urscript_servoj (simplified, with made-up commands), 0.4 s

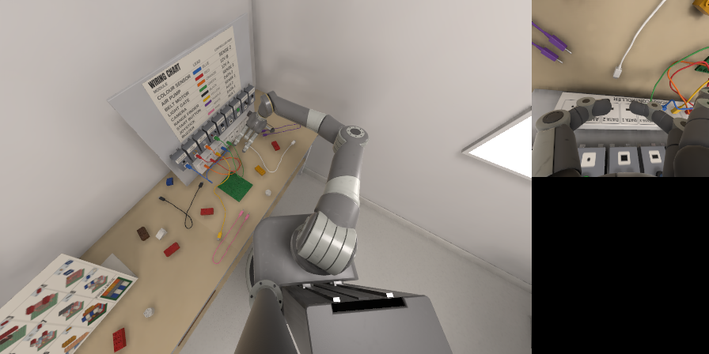R joints 35 97 85 83 -106 70 -124, 728 200 120, 16 42 -89, -88 48 7, 27, tips 0 -26 158, 30 125 157, 0 24 160, -30 123 158. Torso joints 854. Base. Head -4 62. Camera 4 152 925, 47 -3 -88, -7 -100 0
servoj([0.6022, 1.6941, 1.4886, 1.4471, -1.8429, 1.2255, -2.1682])
rq_move(210)
set_thumb([0.000, -0.026, 0.158])
set_index([0.030, 0.125, 0.157])
set_middle([0.000, 0.024, 0.160])
set_ring([-0.030, 0.123, 0.158])
set_torso([0.854])
set_base([0.000, 0.000, 0.0000])
set_head([-0.0701, 1.0808])

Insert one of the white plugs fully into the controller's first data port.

servoj([0.5620, 1.7062, 1.4708, 1.3476, -1.7558, 1.2452, -2.3996])
set_middle([0.000, 0.024, 0.161])
set_ring([-0.030, 0.125, 0.157])
set_base([0.000, 0.000, 0.0002])
set_head([-0.0680, 1.0808])
